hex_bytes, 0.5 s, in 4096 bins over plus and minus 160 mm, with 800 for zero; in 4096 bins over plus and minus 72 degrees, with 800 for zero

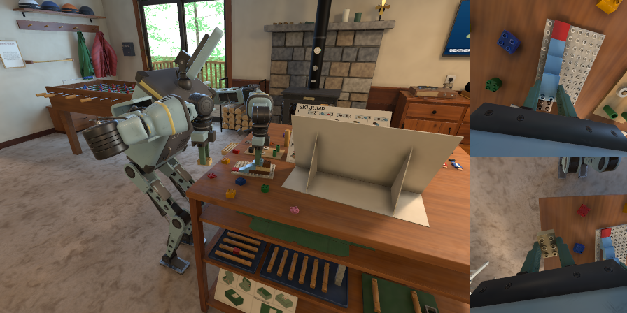R -116 391 802, 1 100 1, 22 -1 97, 30. L 101 469 949, -1 100 1, 24 -1 97, 30. Base. Camera 540, 0 43 90, 100 0 0

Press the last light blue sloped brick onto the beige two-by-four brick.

800800800800800800FF47F380282080080080EFFD800800800
